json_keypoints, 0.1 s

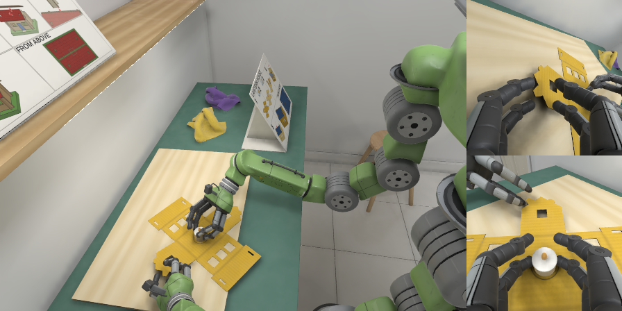R 610 -33 49, 45 71 -54, 84 -54 0, 26, tips 18 -21 147, 18 21 146, -18 23 147, -18 -23 147. L 648 122 51, 57 -68 -46, -42 -72 55, 26, tips 18 21 147, 18 -21 147, -18 -21 146, -18 20 146. Base. Camera 329 525 816, 21 -76 -62, -97 -22 -5
{"right": {"points": [555.1, -117.4, 113.8, 590.1, -20.1, 48.7, 629.2, -45.3, 48.6], "thumb": [18.5, -21.5, 146.7], "index": [18.4, 21.0, 146.4], "middle": [-18.4, 22.9, 146.6], "ring": [-18.4, -22.9, 146.6]}, "left": {"points": [579.6, 203.7, 105.7, 638.1, 105.3, 63.1, 657.4, 138.2, 38.0], "thumb": [18.4, 20.8, 146.6], "index": [18.4, -20.8, 146.6], "middle": [-18.4, -20.7, 146.4], "ring": [-18.4, 20.4, 146.2]}, "base": [0.0, 0.0, 0.000]}

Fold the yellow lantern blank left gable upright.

{"right": {"points": [555.1, -117.4, 111.5, 589.8, -20.1, 46.2, 628.9, -45.2, 46.0], "thumb": [18.4, -21.3, 146.9], "index": [18.4, 21.3, 146.5], "middle": [-18.4, -13.2, 129.9], "ring": [-18.4, 14.0, 128.7]}, "left": {"points": [591.5, 188.2, 105.1, 650.0, 89.7, 62.6, 669.4, 122.8, 37.4], "index": [18.4, -21.3, 146.6], "middle": [-18.4, -21.2, 146.3], "ring": [-18.4, 20.9, 146.2]}, "base": [0.1, 0.0, 0.000]}
